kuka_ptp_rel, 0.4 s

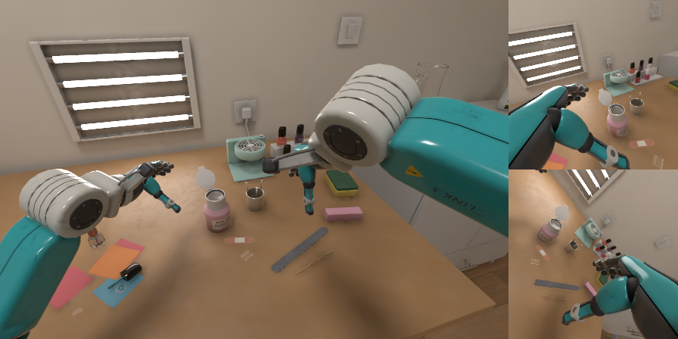R joints 108 2 -83 78 -107 70 -135, 395 120 241, 4 4 -100, 81 59 6, 63, tips 10 -8 81, 14 69 82, 3 70 83, -8 70 80, -19 69 68. L joints -2 44 39 128 45 -70 64, 349 323 197, 63 -37 -68, -64 -75 -17, 63, tips 10 18 76, 14 -80 76, 3 -80 77, -8 -81 74, -19 -78 60. Torso joints 281. Camera 130 46 450, 73 41 -55, 49 -87 0

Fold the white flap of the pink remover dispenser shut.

R: PTP_REL {A1 -2.18, A2 -5.78, A3 -2.90, A4 -9.73, A5 4.45, A6 -8.64, A7 -12.80}
L: PTP_REL {A1 4.23, A2 -13.00, A3 -8.18, A4 -9.46, A5 -16.29, A6 14.13, A7 7.58}
